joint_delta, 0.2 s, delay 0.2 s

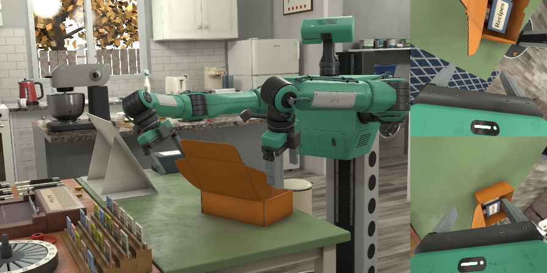R joints 91 12 -77 35 109 -106 -62, 752 -115 153, -32 37 -87, -95 -7 32, 99. L joints 100 27 -96 46 114 -107 -62, 730 277 177, -29 -19 -94, -95 -7 31, 99. Torso joints 520. Base. Camera 1753 1032 457, -70 -70 -15, -70 71 -4

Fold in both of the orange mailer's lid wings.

R492477507507495518530500 L492467502504508519534500 T501 B500500500
